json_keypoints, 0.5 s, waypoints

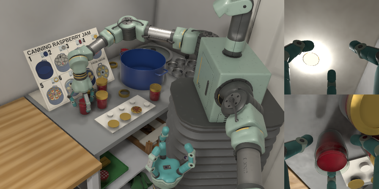R 578 -216 48, -6 2 -100, -99 11 7, 75, tips 0 -45 146, 39 23 147, -40 23 147. L 301 391 394, 0 0 100, 12 -99 0, 71, tips 0 44 146, 38 -22 146, -38 -22 146. Base. Camera 441 919 926, -9 -81 -58, -100 8 6
{"right": {"points": [585.7, -217.7, 167.8, 625.2, -220.9, 45.0, 530.9, -210.4, 51.2], "thumb": [0.0, -45.5, 146.5], "index": [39.3, 22.7, 146.6], "middle": [-39.8, 22.9, 146.7]}, "left": {"points": [301.1, 391.3, 273.8, 305.9, 345.8, 393.7, 295.3, 436.4, 393.8], "thumb": [0.0, 43.5, 146.3], "index": [37.7, -21.6, 146.2], "middle": [-38.0, -21.9, 146.3]}, "base": [0.0, 0.0, 0.000]}

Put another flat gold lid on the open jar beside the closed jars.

{"right": {"points": [574.3, -214.2, 231.4, 609.3, -217.0, 108.9, 523.9, -207.5, 114.5], "thumb": [0.0, -41.4, 146.5], "index": [35.9, 20.4, 146.6], "middle": [-36.4, 20.6, 146.7]}, "left": {"points": [301.3, 391.6, 274.0, 306.1, 345.9, 393.9, 295.4, 437.1, 394.0], "thumb": [0.0, 43.1, 146.3], "index": [37.3, -22.2, 146.3], "middle": [-37.8, -21.7, 146.3]}, "base": [0.0, 0.2, 0.000]}
